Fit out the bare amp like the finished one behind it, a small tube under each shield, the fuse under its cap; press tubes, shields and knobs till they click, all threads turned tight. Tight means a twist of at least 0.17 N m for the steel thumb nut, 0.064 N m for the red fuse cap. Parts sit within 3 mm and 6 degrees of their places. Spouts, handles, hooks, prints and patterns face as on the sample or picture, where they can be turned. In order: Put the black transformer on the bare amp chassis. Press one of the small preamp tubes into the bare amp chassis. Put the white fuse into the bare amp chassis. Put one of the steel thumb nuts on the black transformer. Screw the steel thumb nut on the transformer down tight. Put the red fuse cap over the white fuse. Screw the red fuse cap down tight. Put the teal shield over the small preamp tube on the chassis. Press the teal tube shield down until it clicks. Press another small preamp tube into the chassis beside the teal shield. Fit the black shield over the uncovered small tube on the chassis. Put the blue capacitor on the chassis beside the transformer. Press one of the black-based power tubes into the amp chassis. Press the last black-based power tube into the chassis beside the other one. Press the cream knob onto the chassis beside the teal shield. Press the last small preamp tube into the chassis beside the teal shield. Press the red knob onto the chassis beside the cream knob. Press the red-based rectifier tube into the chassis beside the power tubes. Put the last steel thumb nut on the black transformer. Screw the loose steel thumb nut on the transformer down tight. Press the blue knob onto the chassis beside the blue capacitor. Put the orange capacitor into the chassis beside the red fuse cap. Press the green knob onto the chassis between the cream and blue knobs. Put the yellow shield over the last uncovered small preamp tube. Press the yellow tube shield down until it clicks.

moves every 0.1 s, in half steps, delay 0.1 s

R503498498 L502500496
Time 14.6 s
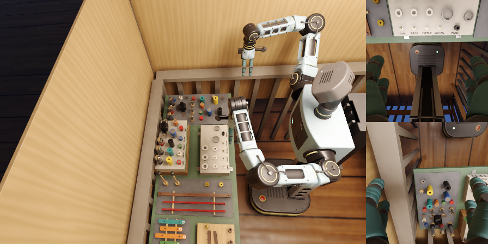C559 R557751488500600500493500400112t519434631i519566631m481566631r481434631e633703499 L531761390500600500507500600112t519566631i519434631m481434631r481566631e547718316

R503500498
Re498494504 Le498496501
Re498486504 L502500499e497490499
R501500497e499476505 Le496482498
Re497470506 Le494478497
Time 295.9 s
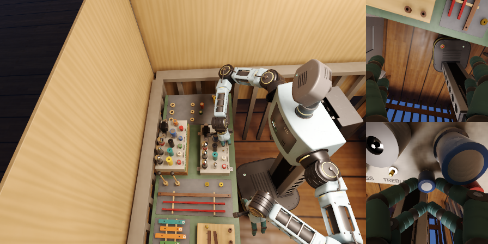C559 R525818404521598502492500600019t519482631i519517631m481507627r481494627e533756476 L540765290500600500480500598112t519566631i519434631m481434631r481566631e604724251

R501512502
hold
hold
hold
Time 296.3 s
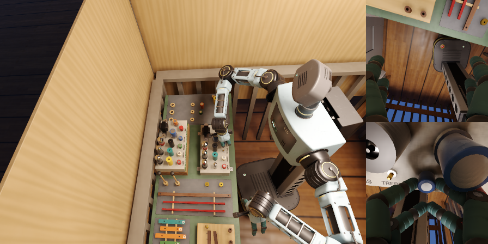C559 R525820404520598502492500600019t519482631i519517631m481507627r481494627e533756476 L540765290500600500480500598112t519566631i519434631m481434631r481566631e604724251

Rt500514495i500479491m500491496r500508496
R503504503t500525488i500464478m500477485r500523485
R503512503t500534479i500454463m500466472r500533471
R503518503m500467472r500533471
R503524503t499534479i500453462m500467471r500534470
R501526504t499532481
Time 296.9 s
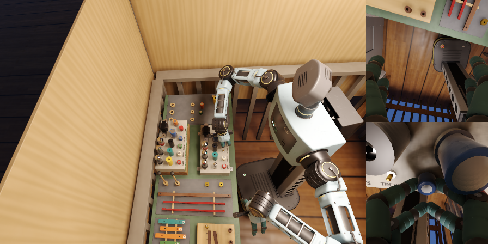C559 R525821404520598501492500600015t519485629i519516630m481505626r481495626e533757476 L540765290500600500480500598112t519566631i519434631m481434631r481566631e604723251

Rt500531482r500533471
Rt500532481i500453463
R502522506
hold
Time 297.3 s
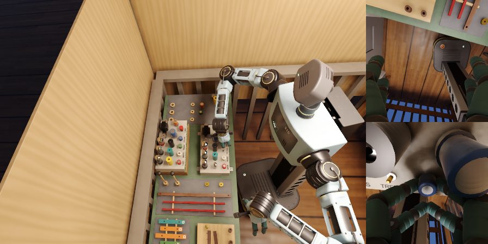C559 R525822403519598502492500600015t518485629i519516630m481505626r481495626e533757476 L541765290500600500480500598112t519566631i519434631m481434631r481566631e604723251

hold
R502506506e496496499
R502494506t501525487i500461475m500473480r500527480
R502492506t500509497i500485495m500490495r500510495
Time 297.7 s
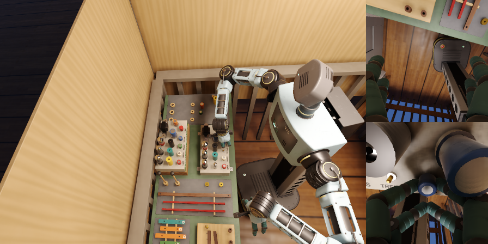C559 R525822403519598502492500600016t518484629i519516630m481505626r481495626e532756476 L541765290500600500480500598112t519566631i519434631m481434631r481566631e604724251

R502492506t500499500i500501500m500501500r500499500
R504492505t499498500i500503500m500503500r500497500
R503492503t500497500i500505500m500505500r500496500
R503492503t500494500i500507500m500512502r500488502
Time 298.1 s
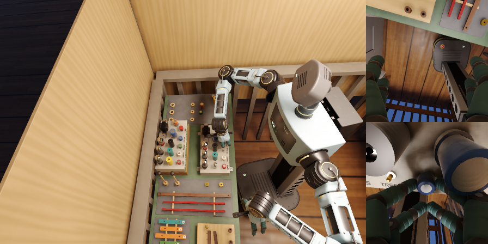C559 R525821404520598502492500600023t518480630i519519631m481508627r481492627e532756476 L540764290500600500480500598112t519566631i519434631m481434631r481566631e604724251

R502490501t500493500i500505500m500513503r500486503
R502476501t500494501m500512503r500487503
R501454504t500499501i500502500m500509502r500491502
R496424516m500506502r500494501
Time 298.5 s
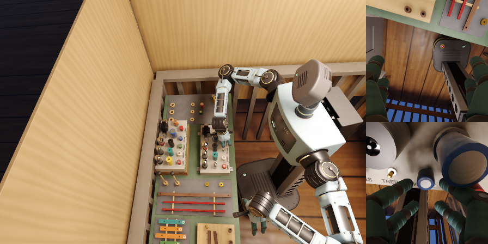C559 R525817404520598502492500600035t518473631i519524631m481521630r481478630e532755477 L540764290500600500480500598112t519566631i519434631m481434631r481566631e604724251

R489406533m500504501
R477422563501500502500r500498501
R468450593500500506500
R457486620500500508500
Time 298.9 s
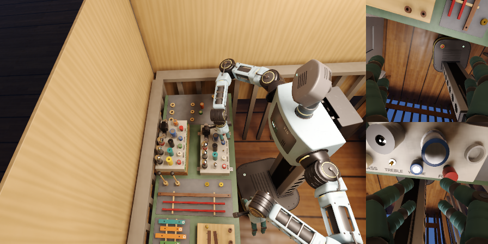C559 R521804412519598501492500600034t518475631i519525631m481525631r481475631e535747484 L540765290500600500480500598112t519566631i519434631m481434631r481566631e604724251

R451510636499500511500
R447526648500500513500
R446532652500500515500
R444534653500500515500
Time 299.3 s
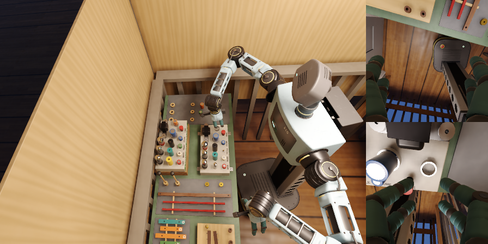C559 R513807435513599500492501600034t518475631i519525631m481525631r481475631e549737496 L540764290500600500480500598112t519566631i519434631m481434631r481566631e604724251

R444534655502500514500
R444534655502500512500
R444534653502500512500
R448532645500500513500
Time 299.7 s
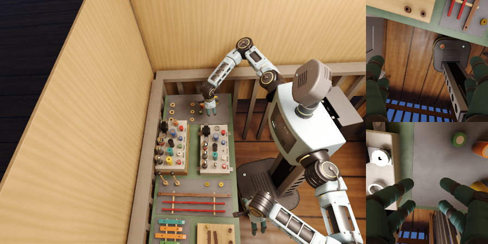C559 R503813460506600500492501600034t518475631i519525631m481525631r481475631e558730500 L540764290500600500480500598112t519566631i519434631m481434631r481566631e604724251

R452530632500500513500
R465532598501500510500
R479534563
R490526530
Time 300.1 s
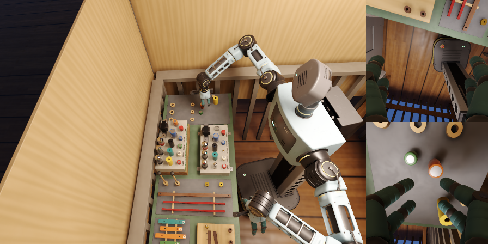C559 R496819478501600499492501600034t518475631i519525631m481525631r481475631e560729501 L540764290500600500480500598112t519566631i519434631m481434631r481566631e604724251

hold
hold
R502500499501500502500
hold
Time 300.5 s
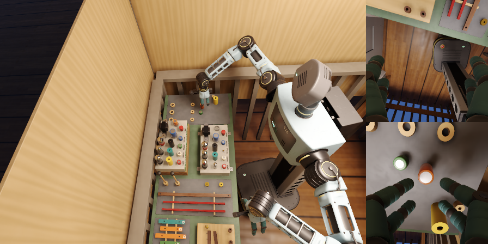C559 R496821480500600500492500600034t518475631i519525631m481525631r481475631e560730501 L540764290500600500480500598112t519566631i519434631m481434631r481566631e604724251

hold
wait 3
R501500498
hold
hold
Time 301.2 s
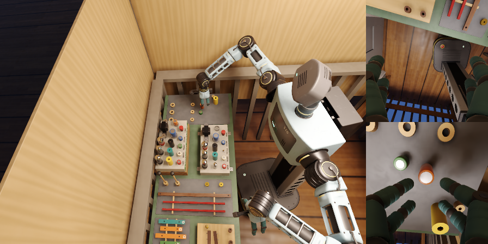C559 R495821480500600500492500600034t518475631i519525631m481525631r481475631e560730501 L540764290500600500480500598112t519566631i519434631m481434631r481566631e604724251

hold
R503510497
R503522497
R503534497500498500500
R501536498t501504500i500496500m500496500r500505499
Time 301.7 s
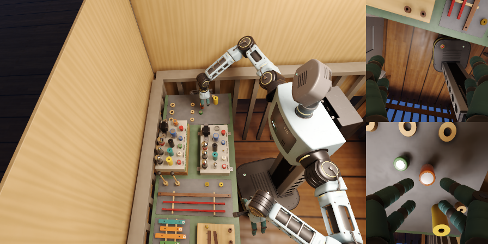C559 R496823479500600500492500600034t518475631i519525631m481525631r481475631e559731501 L540764290500600500480500598112t519566631i519434631m481434631r481566631e604724251

R502528499r500505499
R502516499t500504500i500496500m500496500r500505500
Rt500504500i500496500m500496500r500504500
R502502499t500504500i500496500m500496500r500504500
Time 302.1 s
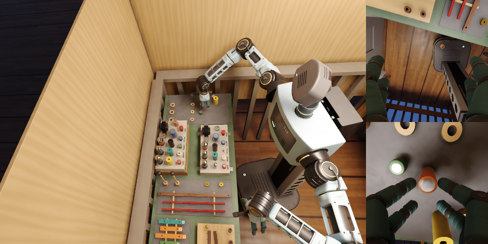C559 R496827479500600500491500600026t519479631i519521631m481521631r481479631e558733500 L540764290500600500480500598112t519566631i519434631m481434631r481566631e604724251

R502500499t500504500i500496500m500496500r500504500
R502498499t500502499i500497499r500503499
Rt500505498i500491497m500492497r500508497
R502492499t500509497i500485495m500487495r500513495
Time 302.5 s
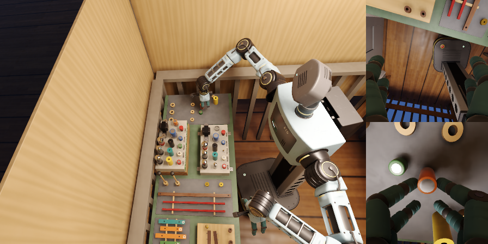C559 R496827479500600500491500600022t519481631i519520631m481517631r481483630e557733500 L540764290500600500480500598112t519566631i519434631m481434631r481566631e604724251

R503476497t500509497i500485494m500488495r500513495
R509458487t500510496i500484494m500491496r500510496
R523448453500494500500t500511496i500484494m500495498r500505498
R540448417500488500500t500511497
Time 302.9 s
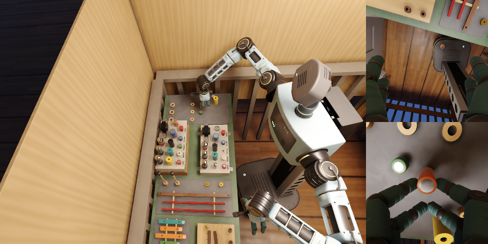C559 R496823478500600500491500600019t519483630i519518630m481507627r481494626e559730501 L540764290500600500480500598112t519566631i519434631m481434631r481566631e604724251

R554452383500482500500
R564456366500478500500
R567458356500476500500
R569460354499476498500
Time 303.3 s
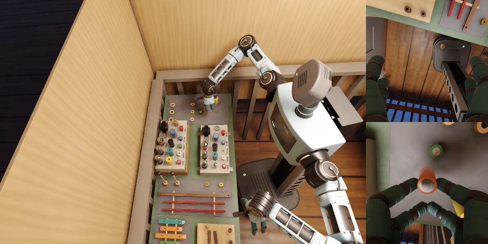C559 R504816460499600501481499598019t519483631i519518630m481507627r481494627e560729501 L540764290500600500480500598112t519566631i519434631m481434631r481566631e604724251

R566462359498478499500
R561468371498480499500e452536479
R547486400498484499500e456536478
R532504434
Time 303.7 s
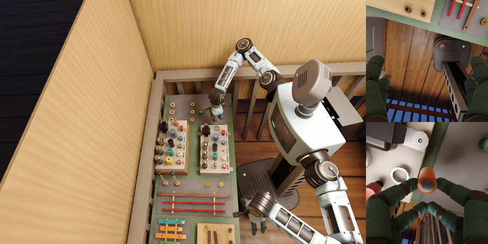C559 R514810437500600500469500595019t519483631i519518630m481507627r481494627e553735498 L540764290500600500480500598112t519566631i519434631m481434631r481566631e604724251

R519510465
R510508484500498500500
hold
hold
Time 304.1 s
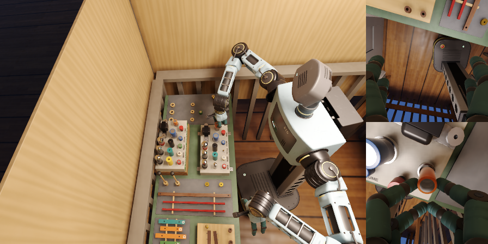C559 R517811431500600500466500594019t519483631i519518630m481507627r481494627e551737497 L540765290500600500480500598112t519566631i519434631m481434631r481566631e604723251

hold
hold
R501502502
R501504502
R501508502
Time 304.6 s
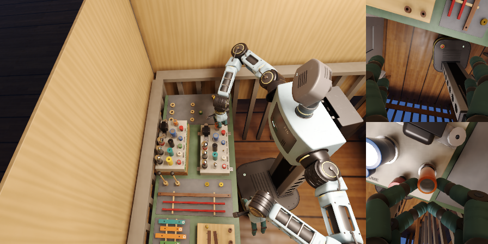C559 R517812431500600500466500594019t519483631i519518630m481507627r481494627e551737497 L540764290500600500480500598112t519566631i519434631m481434631r481566631e604723251

R502512501
R502514501
R502514501
R502510499
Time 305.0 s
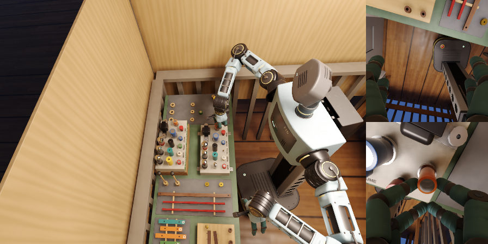C559 R517814431500600500466500594019t519483631i519518630m481507627r481494627e551738496 L540764290500600500480500598112t519566631i519434631m481434631r481566631e604723251

R502508499
hold
hold
R501500502
hold
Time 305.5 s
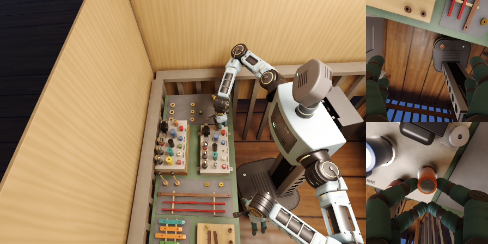C559 R517814431500600500466500594019t519483631i519518630m481507627r481494627e550738496 L540765290500600500480500598112t519566631i519434631m481434631r481566631e604723251

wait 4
Rt500514494i500479491m500491496r500509496
R502502501t500524487i500464479m500477485r500523485
R502508501t500533479i500453464m500466472r500534472
R502516501i500453463r500533471
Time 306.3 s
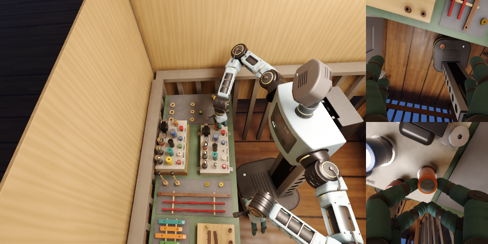C559 R517815431500600500466500594017t519485629i519518630m481505626r481496626e550738496 L540764290500600500480500598112t519566631i519434631m481434631r481566631e604723251

R502522499i500452462m500466471r500533471
R502526499t500531481
R502528499
R501528502
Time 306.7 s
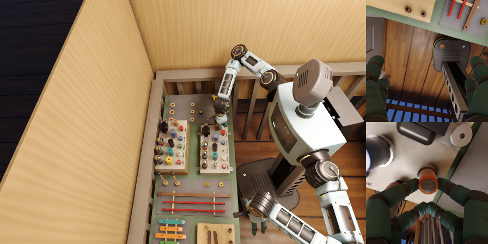C559 R517817431500600500466500594017t519485629i519518630m481505626r481496626e550739496 L540764290500600500480500598112t519566631i519434631m481434631r481566631e604723251

R501526502
R501524502
hold
hold
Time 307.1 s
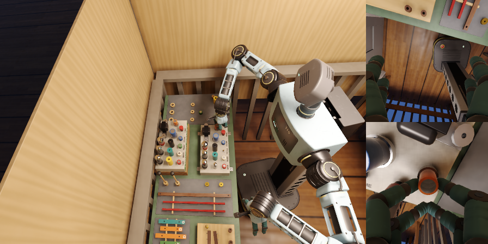C559 R518818431498600500466499594017t519485629i519518630m481505626r481496626e550740496 L541765290500600500480500598112t519566631i519434631m481434631r481566631e604723251

R499510502
R499498502t500525487i500460475m500473480r500527480
R499496502t500509497i500485495m500490495r500510495
R499496502t500499500i500501500m500501500r500499500
R501496502t500497500i500503500m500503500r500497500
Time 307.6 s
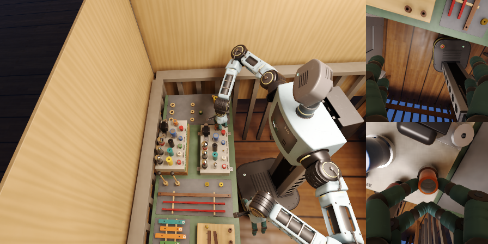C559 R517817431499600500466500594019t519484629i519519631m481506627r481495627e550740496 L540765290500600500480500598112t519566631i519434631m481434631r481566631e604723251

R501496502t500496500i500505500m500504500r500495500
Rt500493501i500506500m500512502r500488502
R502492501t500492501i500504500m500513503r500486503
R501476504t500496501i500501500m500512503r500487503
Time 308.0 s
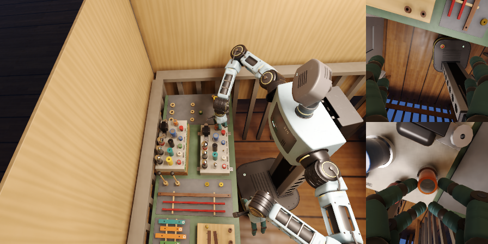C559 R517817431500600500466500594030t519478630i519524631m481513628r481487628e550739496 L540764290500600500480500598112t519566631i519434631m481434631r481566631e604723251

R497458509500502500500t500498501i500501500m500509502r500490502
R480452531500514500500r500494502
R460460556500530500500m500504501
R445492579500550500500r500498501
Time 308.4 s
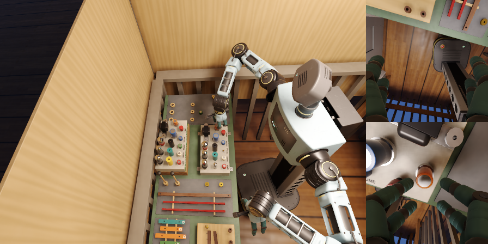C559 R515811434500600500470500595035t519474631i519525631m481524630r481476631e553735498 L540764290500600500480500598112t519566631i519434631m481434631r481566631e604723251

R433524596500566500500
R426548606500574500500
R423558611500576500500
R426560608501574502500
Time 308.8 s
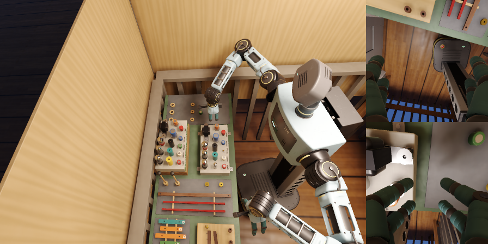C559 R506813446501600500500500600035t519474631i519526631m481525631r481475631e555733499 L540764290500600500480500598112t519566631i519434631m481434631r481566631e604723251

R432560600501566502500
R449554574501548502500
R470548547501530502500
R486532523
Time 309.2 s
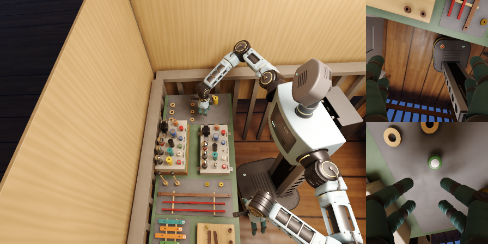C559 R493824464501600499539501592035t519474631i519526631m481525631r481475631e553736498 L540764290500600500480500598112t519566631i519434631m481434631r481566631e604723251

hold
hold
hold
hold
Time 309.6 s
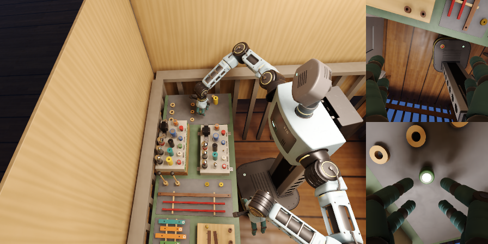C559 R492827466500600499543500590035t519474631i519526631m481525631r481475631e553737498 L540764290500600500480500598112t519566631i519434631m481434631r481566631e604723251

R502510499
R501522498502500501500
R501532498
R501532498t500505500i500496500m500496500r500505500
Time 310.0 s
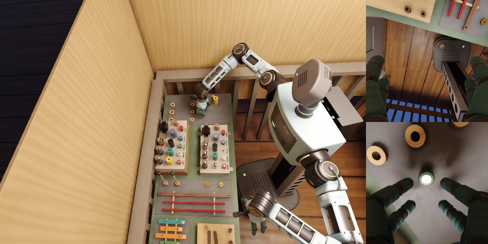C559 R492830465500600500543500590035t519474631i519526631m481525631r481475631e552739497 L540764290500600500480500598112t519566631i519434631m481434631r481566631e604723251

R502524499
R502514501t500505500i500496500m500496500r500505500
R502508499t500505500i500496500m500496500r500505500
Rt500504500i500496500m500496500r500504500
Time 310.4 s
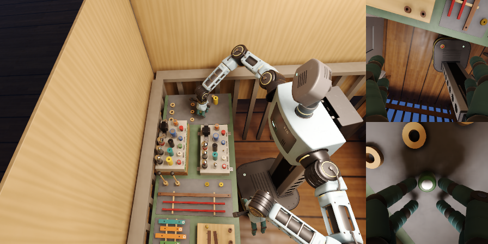C559 R492833466500600500543500590025t519480631i519521631m481521631r481480631e551740496 L540764290500600500480500598112t519566631i519434631m481434631r481566631e604723251

Rt500503500i500496500m500496500
R502498501i500498500m500498500r500502500
Rt500505498i500492498m500493498r500508497
R502492501t500509496i500486495m500488495r500514494
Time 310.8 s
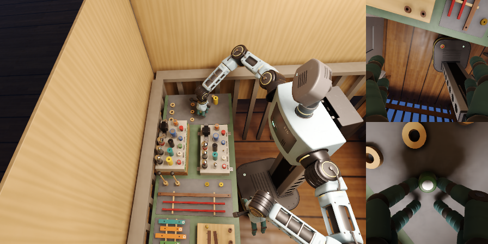C559 R492833466500600501543500590022t519482631i519520631m481517631r481484631e551740496 L540764290500600500480500598112t519566631i519434631m481434631r481566631e604723251

R502474499t500510496i500484494m500487494r500514494
R503450497t500510497i500483494m500489496r500511496
R507418488m500494498
R511394476r500504499
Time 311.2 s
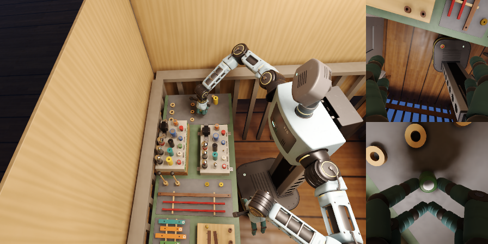C559 R492827465499600501543500590019t519484630i519519631m481507627r481495627e553737498 L540764290500600500480500598112t519566631i519434631m481434631r481566631e604723251

R522394449i500484494m500496499r500503499
R536410420
R550436389499500498500m500496498r500504498
R556458368i500483494
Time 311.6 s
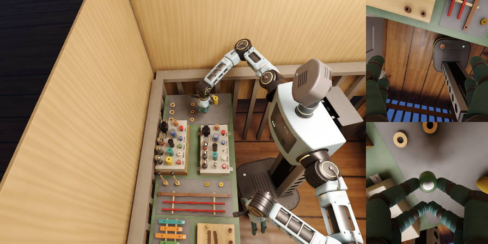C559 R497811454499600501543500590019t519484630i519519631m481507628r481494627e555733499 L540764290500600500480500598112t519566631i519434631m481434631r481566631e604723251

R562472354e452536473
R566478346e438544462
R570478343
R570478343
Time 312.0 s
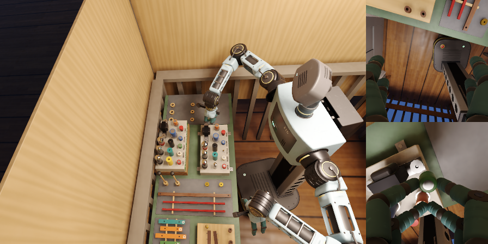C559 R507807429499600501543499590019t519484631i519519631m481507627r481495627e546740494 L540764290500600500480500598112t519566631i519434631m481434631r481566631e604723251

R570478343
R568480344
R566488351
R559502365
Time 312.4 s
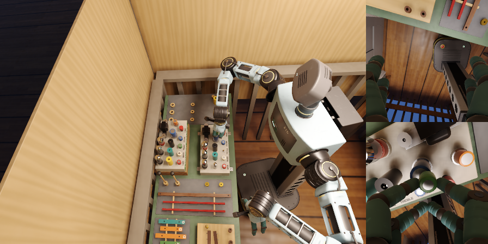C559 R518804404499600501543499590019t519484631i519519631m481507627r481495627e532751478 L540764290500600500480500598112t519566631i519434631m481434631r481566631e604723251

R548532396
R534560427
R521572460
R512566484
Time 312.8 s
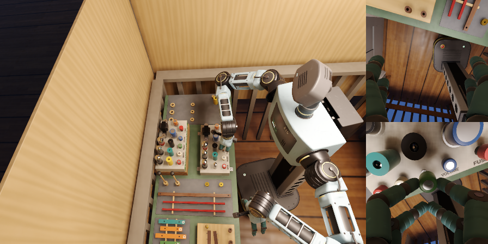C559 R524812389500600501543499590019t519484631i519519631m481507627r481495627e527760465 L540765290500600500480500598112t519566631i519434631m481434631r481566631e604723251

R506544498
hold
hold
hold
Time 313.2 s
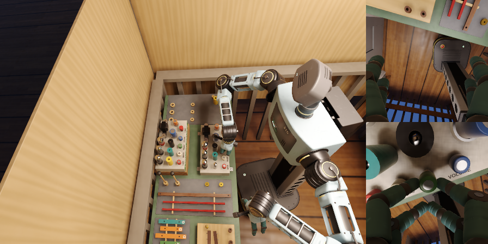C559 R524817388500600501543500590019t519484631i519519631m481507627r481495627e528762464 L540765290500600500480500598112t519566631i519434631m481434631r481566631e604723251

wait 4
R501500504
hold
hold
hold
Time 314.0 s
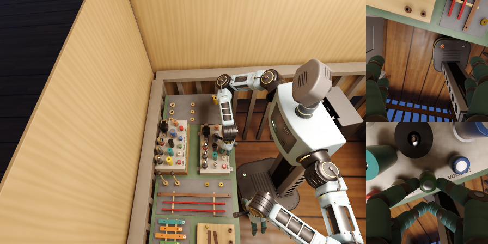C559 R524817389500600501543500590019t519484631i519519631m481507627r481495627e528762465 L540765290500600500480500598112t519566631i519434631m481434631r481566631e604723251

hold
R501502502
R500506500
R500510500
R500512500
R501512502
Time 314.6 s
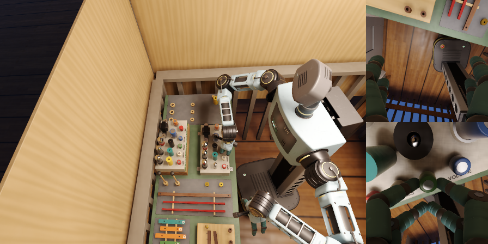C559 R524818389500600501543500591019t519484631i519519631m481507627r481495627e528762464 L540765290500600500480500598112t519566631i519434631m481434631r481566631e604723251

R501512502
R501512502
hold
hold
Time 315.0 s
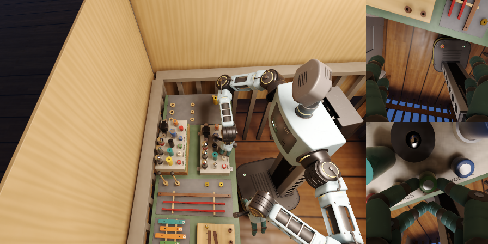C559 R524821388500600501543500591019t519484631i519519631m481507627r481495627e529763464 L540765290500600500480500598112t519566631i519434631m481434631r481566631e604723251

R502502501
hold
hold
hold
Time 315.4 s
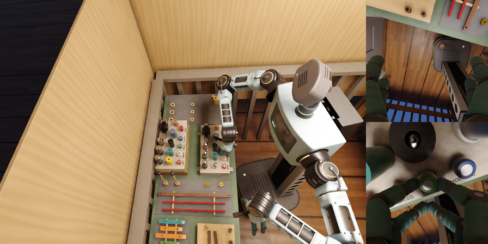C559 R524821388500600501543500590019t519484631i519519631m481507627r481495627e529763464 L540765290500600500480500598112t519566631i519434631m481434631r481566631e604723251

Rt500513495i500478490m500491495r500509495
R501502502t500523488i500463478m500476484r500523484
R501510502t500533480i500453463m500466471r500534471
R501518502i500453462m500466471r500533471
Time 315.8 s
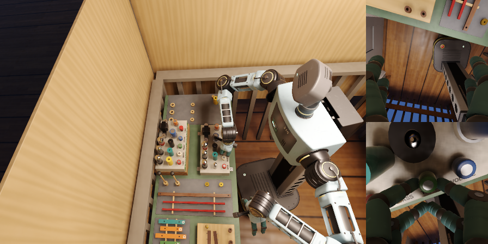C559 R524821389500600501543500590018t519485630i519519630m481506626r481496626e529763464 L540765290500600500480500598112t519566631i519434631m481434631r481566631e604723251

R502522501i500452461m500466471
R502526501r500533471
Ri500453463
R501520504t500532480i500454464
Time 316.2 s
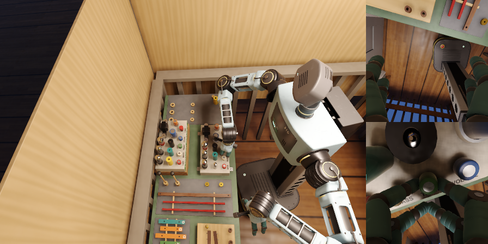C559 R524823388499600501543500591015t519486629i519517630m481506626r481496626e529763464 L541764290500600500480500598112t519566631i519434631m481434631r481566631e604723251

R501520504
hold
hold
hold
